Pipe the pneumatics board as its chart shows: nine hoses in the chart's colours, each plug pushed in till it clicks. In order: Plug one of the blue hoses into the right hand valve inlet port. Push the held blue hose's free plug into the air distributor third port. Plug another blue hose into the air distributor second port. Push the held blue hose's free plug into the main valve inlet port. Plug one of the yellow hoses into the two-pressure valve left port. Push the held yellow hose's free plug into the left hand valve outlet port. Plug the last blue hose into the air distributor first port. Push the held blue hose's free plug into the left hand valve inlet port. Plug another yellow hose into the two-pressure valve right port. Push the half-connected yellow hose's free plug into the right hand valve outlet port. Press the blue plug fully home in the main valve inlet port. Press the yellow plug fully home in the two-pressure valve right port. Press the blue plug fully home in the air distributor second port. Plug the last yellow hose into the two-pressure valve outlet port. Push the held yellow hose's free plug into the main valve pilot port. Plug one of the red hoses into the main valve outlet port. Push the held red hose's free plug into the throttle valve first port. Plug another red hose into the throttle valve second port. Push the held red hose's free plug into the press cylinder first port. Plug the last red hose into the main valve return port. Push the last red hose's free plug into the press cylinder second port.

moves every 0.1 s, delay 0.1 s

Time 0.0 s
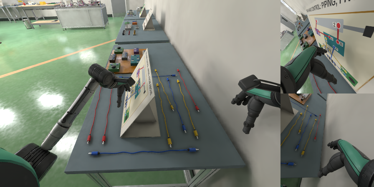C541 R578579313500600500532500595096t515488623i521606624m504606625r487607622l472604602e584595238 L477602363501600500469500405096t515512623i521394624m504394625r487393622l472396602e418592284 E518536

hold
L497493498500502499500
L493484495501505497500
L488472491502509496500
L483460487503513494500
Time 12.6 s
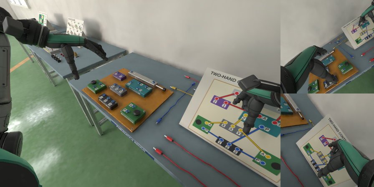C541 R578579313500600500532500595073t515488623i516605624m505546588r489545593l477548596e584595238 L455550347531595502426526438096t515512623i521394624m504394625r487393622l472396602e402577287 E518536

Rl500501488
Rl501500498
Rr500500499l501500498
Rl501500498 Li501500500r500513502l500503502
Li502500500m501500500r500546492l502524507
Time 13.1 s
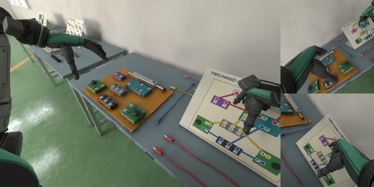C541 R578579313500600500532500595072t515488623i516605624m506543575r490540567l479538562e584595238 L455550347531595502426526438096t515512623i521394624m504394625r487393622l472396602e402577287 E518536

Rl500501499 Li502500500m502500500r502561468l506556494
Lr503550450l507561465
Lr502521454l505537452
Lr501504475l502510467
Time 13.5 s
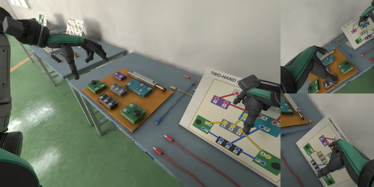C541 R578579313500600500532500595072t515488623i516605624m506543575r490540566l479539560e584595238 L455550347531595502426526438096t515512623i523394624m506394625r489456592l477452596e402577287 E518536

Ll500499486
Rt500501500i500499500 Lt500499500i501503501m500501500r500500497l500499495
Rt500506502i500494502 Lt500494501i501510501m500507500
Rt500511501i500489501 L499499499t500489501i500515501m500512500
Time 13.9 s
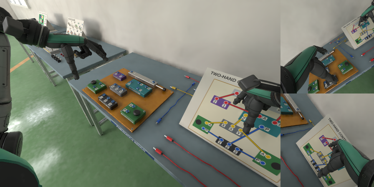C541 R578579313500600500532500595071t515488623i516605624m506543575r490540566l479539560e584595238 L455550347531595502426526438096t515512623i523395624m506394625r490460567l478461561e402577287 E518536

Rt500514500i500485498 L498498499t500485501i500512500m500512500
Rt500512498i500488496 L498498499t500487500i500511500m500512500
Rt500509493i500490489 Lt500488500i500511500m500512500
Rt500510487i500489484 Lt500487500i500512500m500512500
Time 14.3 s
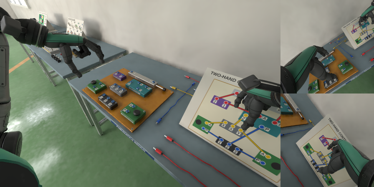C541 R578579313500600500532500595048t515503624i516589623m506543575r490540566l479539560e584595238 L455550347531595502426526438072t515497624i524411625m506408625r490460566l478461560e401577287 E518536

Rt501510485i501489487 Lt500487500i500511500m500512500
Rt501510488i501490493 Lt500489500i500511500m500512500
Rt501512494i501490499 Lt500491500i500505500m500511500
Rt500510498i501488500 Lt500498500i500504500m500505500
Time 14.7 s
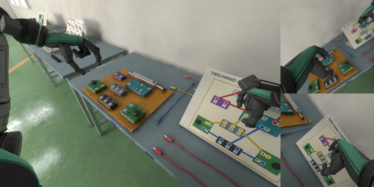C541 R578579313500600500532500595029t516515609i516575608m506543575r490540566l479539560e584595238 L455550347531595502426526438042t515482624i524426626m506423625r490460566l478461560e401577287 E518536

R499500501500498500500t501511500i501495500 Lt500498500m500503500
R497500504498494498500t501507500i501495500 Li500503500
R494499507496487496500t501505500e509491508 Lt500493499i500505499m500504499r500500499l501500499
R492499510494480495500t500500499i500498499e515486510 Lt500499500i500501500m501500500r500500501l501500500
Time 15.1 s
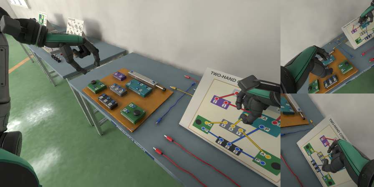C541 R577579314501600498528501596011t517528607i518566608m506543575r490540566l479539560e585594239 L455550347531595502426526438034t515478624i524430626m506429625r490460566l478461560e401577287 E518536

R491500512492475494500t500501498i501492497m501501498r500500498l500500498e518481513 Lt500499500i500499500
R492499512490470494500t500499500i500499500m500501500r500501500l501500500e521476515 Lr500500501
R495497512489466494500t500501500i500498500e523471515
R500496510489464495500t501508498i501495498m500500498r500501498l500500498e525466514
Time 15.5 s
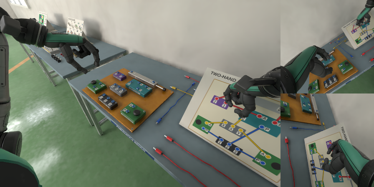C541 R574579318513598488492513599007t518530606i518560606m506544573r490540565l479539559e592586245 L455550347531595502426526438031t515476624i524431625m507430625r490460566l479461560e401577287 E518536

R506493508489464497500t500502500i500501500m500500501r500500501l500499500e526462511
R513489505489466500500m500500501r500499501l500500501e526459509
R519484503490468503500l500500501e525457505
R524480501493471506500i499502501e523457500
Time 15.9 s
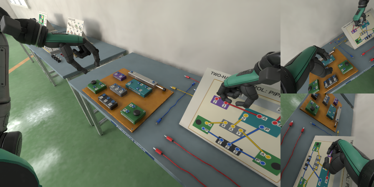C541 R576576322527594482444531577004t518533606i519560607m506544574r490540566l479539559e603570250 L455550347531595502426526438031t515476624i524431625m507430625r490460566l479461560e401577287 E518536

R527474499496475510500e521457495
R529470497499479512500e519460491
R529468497503483514500e516464490
R528467496505487514500e513468489
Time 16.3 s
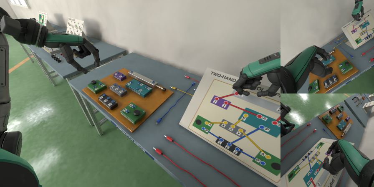C541 R587566322523596484416527546006t518532606i518562608m506544575r490540566l478539559e612551249 L455550347531595502426526438031t515476624i524431625m507430625r490460566l479461560e401577287 E518536

R526468496507491513500e510474488
R522472496507494511500e507481490
R517478497507496508500e506484491
R511485498505497506500e504488494
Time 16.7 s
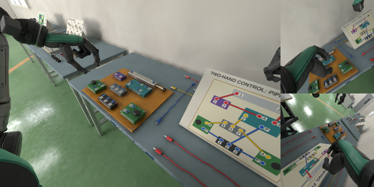C541 R598553321505600495406507534006t518532606i518562608m506544575r490540566l478539559e617540244 L455550347531595502426526438031t515476624i524431625m507430625r490460566l479461560e401577287 E518536

R506491499e501495497
R502497499501500501500 L499500500
hold
hold
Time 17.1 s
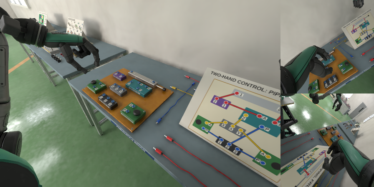C541 R601549320500600500405500531006t518532606i518562608m506544575r490540566l478539559e618537242 L455550347531595502426526438031t515476624i524431625m507430625r490460566l479461560e401577287 E518536

hold
B500500498
B502498488
B504496473
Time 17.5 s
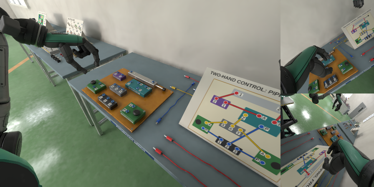C541 R601549320500600500405500531006t518532606i518562608m506544575r490540566l478539559e618537242 L454550347531595502426526438031t515476624i524431625m507430625r490460566l479461560e401577287 E518536

B505494458
B506492446
L502499499 B508491437
B508490432
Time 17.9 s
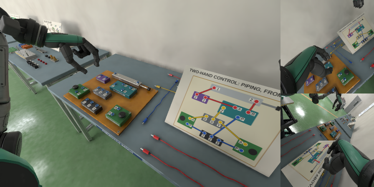C541 R601549320500600500405500531006t518532606i518562608m506544575r490540566l478539559e617537245 L454550347531595502426526438031t515476624i524431625m507430625r490460566l479461560e399577284 E518536

B508490431
B508491434
B507492441
B506493452
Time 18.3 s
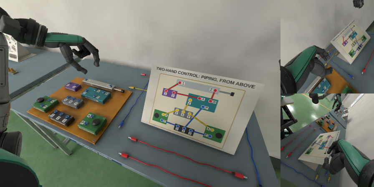C541 R601549320500600500405500531006t518532606i518562608m506544575r490540566l478539559e617537244 L454550347531595502425525438031t515476624i524430625m507430625r490460566l479461560e399577285 E518536

B504495466
B502498482
hold
hold
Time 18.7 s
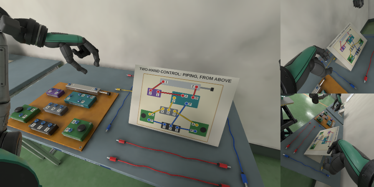C541 R601549320499600500405499531006t518532606i518562608m506544575r490540566l478539559e617537242 L454550347531595502425525438031t515476624i524430625m507430625r490460566l479461560e401577287 E518536

hold
hold
hold
hold
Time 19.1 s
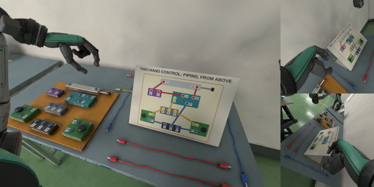C541 R601549320500600500405500531006t518532606i518562608m506544575r490540566l478539559e618537242 L454550347531595502426526438031t515476624i524430625m507430625r490460566l479461560e401577287 E518536

hold
R499501500
R500509500
R501520500
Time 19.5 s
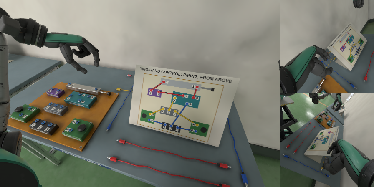C541 R601550320500600500405500531006t518532606i518562608m506544575r490540566l478539559e618537242 L455550347531595502426526438031t515476624i524430625m507430625r490460566l479461560e401577287 E518536

R501533500
R500543500
R500548500
R500549501
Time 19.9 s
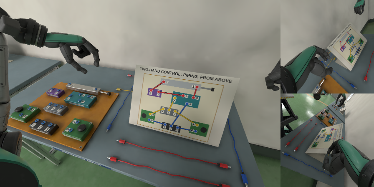C541 R601565320500600500405500531006t518532606i518562608m506544575r490540566l478539559e619542238 L454550347531595502426526438031t515476624i524430625m507430625r490460566l479461560e401577287 E518536

R501548501e501512490
R501548500500500499500
R500548500
R500549500
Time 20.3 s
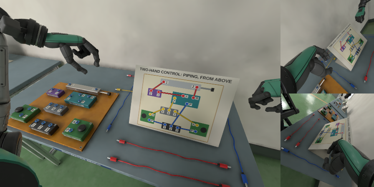C541 R601587320500600500405500531006t518532606i518562608m506544575r490540566l478539559e619549235 L455550347531595502426526438031t515476624i524430625m507430625r490460566l479461560e401577287 E518536

R501548500
R501546500
R500537500
R500526500
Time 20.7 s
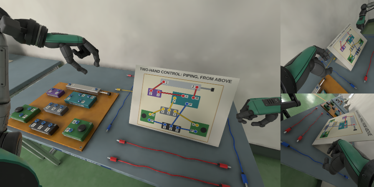C541 R601608320500600500405500531006t518532606i518562608m506544575r490540566l478539559e618556234 L455550347531595502426526438031t515476624i524430625m507430625r490460566l479461560e401577287 E518536

R500513500
hold
hold
hold
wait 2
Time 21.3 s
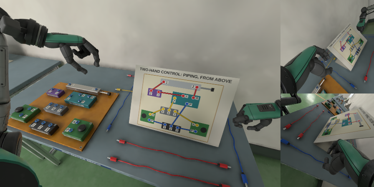C541 R601612320500600500405500531006t518532606i518562608m506544575r490540566l478539559e617558234 L455550347531595502426526438031t515476624i524430625m507430625r490460566l479461560e401577287 E518536

R500499500
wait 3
R501511501
R501524502500501499500e498505503
R501536502e495509505
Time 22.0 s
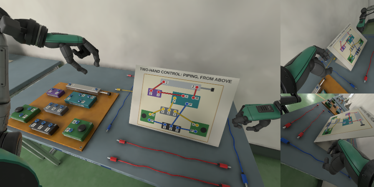C541 R601616321500600500405500531006t518532606i518562608m506544575r490540566l478539559e617559234 L455550347531595502426526438031t515476624i524430625m507430625r490460566l479461560e401577287 E518536

R502540503e492513508
R501534502e492511507
R501524500
R501515500
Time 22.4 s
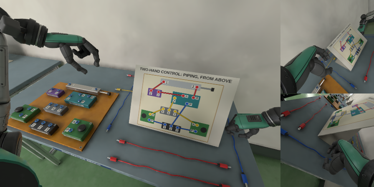C541 R601631321500600500405500531006t518532606i518562608m506544575r490540566l478539559e614563237 L454550347531595502426526438031t515476624i524430625m507430625r490460566l479461560e401577287 E518536

R500510500
R500504500
R500501500
hold
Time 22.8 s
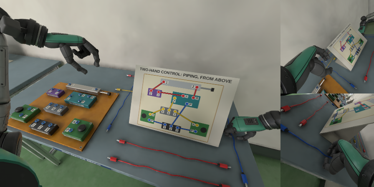C541 R601635322500600500405500531006t518532606i518562608m506544575r490540566l478539559e612565238 L455550347531595502426526438031t515476624i524430625m507430625r490460566l479461560e401577287 E518536

hold
R500501500
R500502500
hold
hold
R500500500
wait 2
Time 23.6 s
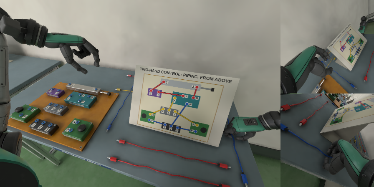C541 R601635322500600500405500531006t518532606i518562608m506544575r490540566l478539559e612565238 L455550347531595502426526438031t515476624i524430625m507430625r490460566l479461560e401577287 E518536

R500501500
R500502500
R500502499
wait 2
Rt500505501i500496501
hold
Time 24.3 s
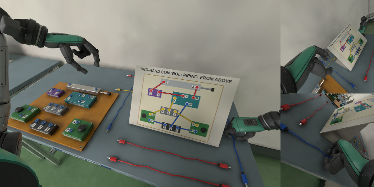C541 R601636322500600500405500531006t518532606i518562607m506544575r490540566l478539559e612566239 L455550347531595502426526438031t515476624i524430625m507430625r490460566l479461560e401577287 E518536

Rt500504500
Ri501495500
Rt500501500
Rt500501500i501495500
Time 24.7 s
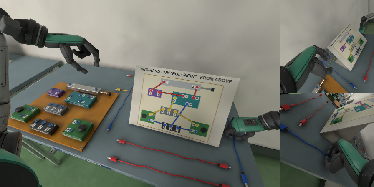C541 R601636322500600500405500531000t518537606i519557607m506544574r490540566l478539559e612566239 L455550347531595502426526438031t515476624i524430625m507430625r490460566l479461560e401577287 E518536

Rt500502500i500496500
Rt500502500i500496500
Rt500503500i500496500
Rt500504500
Rt500505500i501496500
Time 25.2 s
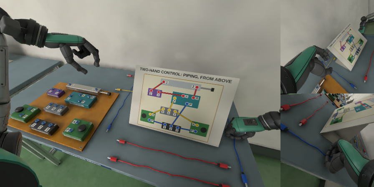C541 R601635322500600500405500531000t518538607i519552608m506544574r490540566l478539559e612566239 L455550347531595502426526438031t515476624i524430625m507430625r490460566l479461560e401577287 E518536

R501502500t500501499i500499500
R500500500t501504497i501496498m500500499r500501499
R500497500t501507496i501494496m500500497r500500497l501500497
R500492500t501508496i501493496
R500485499m500500497r500500497
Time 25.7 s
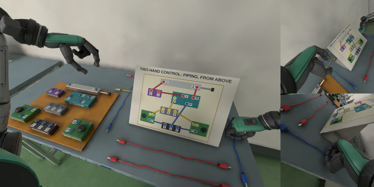C541 R601635322500600500405500531000t518538607i520552608m506544573r490540565l479539559e612565238 L455550347531595502426526438031t515476624i524430625m507430625r490460566l479461560e401577287 E518536

R500479499m500500497r500500497l501500497
R499471500m500500497r500500497
R497461500m500500497r500500497
R497454499m500500497r500500497l500500498
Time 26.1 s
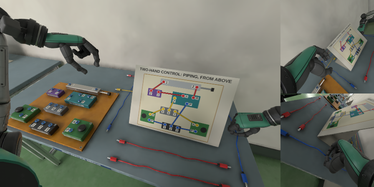C541 R601626322501600500405500531000t518539607i519552608m506544569r490540561l479539555e614562236 L455550347531595502426526438031t515476624i524430625m507430625r490460566l479461560e401577287 E518536

R496449499m500500497l500500498e508483495
R496446499499501501500m500500497r500501497l500501498e507482498
R496446499m500500497e506482499
R496446499500500501500l500501499e504483501
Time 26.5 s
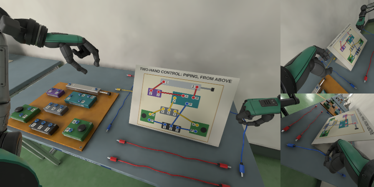C541 R600604321501600500405501532000t518539607i519552608m506544566r490540558l479540553e618555234 L455550347531595502426526438031t515476624i524430625m507430625r490460566l479461560e401577287 E518536

R496446499500500501500m500501498r499501499l500501499e503484503
R496446500
R496447499r500501499l500501499
R496446499r500502499
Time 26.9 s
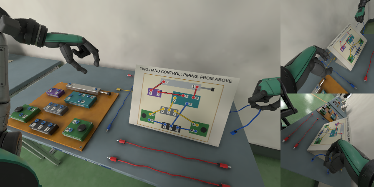C541 R598581321500600500406500533000t518539607i519552608m506545563r490541557l479541551e619548235 L454550347531595502426526438031t515476624i524430625m507430625r490460566l479461560e401577287 E518536

R495446499
R493447499500501501500
R489450499e497481511
R480455498500501501500
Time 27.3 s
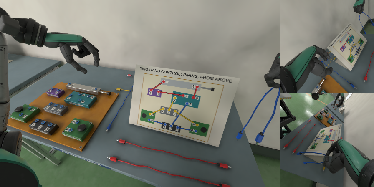C541 R596557321500600501406500534000t518539607i519552608m506545563r490543556l478542551e619541240 L454550347531595502426526438031t515476624i524430625m507430625r490460566l479461560e401577287 E518536

R470461496500502501500
R463465495500502501500
R460465495500503501500
R458468496500503501500
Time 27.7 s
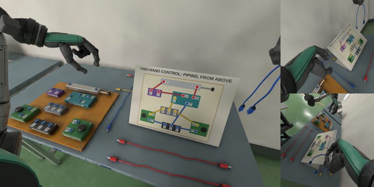C541 R585539320499600501407499536000t518539607i519552608m506545563r490543556l478542551e617535244 L454550347531595502426526438031t515476624i524430625m507430625r490460566l479461560e401577287 E518536

R458472495500503501500
R455480495500503501500e494490510
R452490495500503501500e494493509
R450498494500503501500e493497511
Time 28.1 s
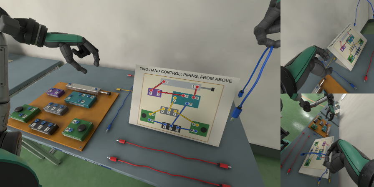C541 R566527318498600501409498541000t518539607i519552608m506545563r490543556l478542551e614530249 L454550347531595502426526438031t515476624i524430625m507430625r490460566l479461560e401577287 E518536

R448500494500503502500e492496512
R454501495500503502500
R465499496500503501500
R479500497
